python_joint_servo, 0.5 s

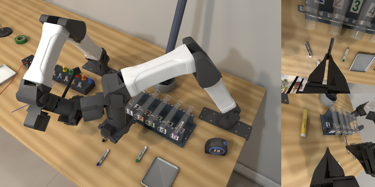R joints 12 32 88 87 48 -6, 301 -135 97, -47 59 -66, 5 76 64, 0. L joints 45 34 73 73 92 42, 318 6 68, 3 0 -100, 6 100 1, 9. Camera 675 269 758, -57 -33 -75, -50 87 0
right.servo_j([0.210, 0.557, 1.541, 1.516, 0.832, -0.105])
right.gripper.move(0.000)
left.servo_j([0.788, 0.587, 1.267, 1.267, 1.598, 0.725])
left.gripper.move(0.009)

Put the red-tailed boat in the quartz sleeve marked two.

left.servo_j([0.801, 0.563, 1.312, 1.249, 1.604, 0.742])
left.gripper.move(0.005)
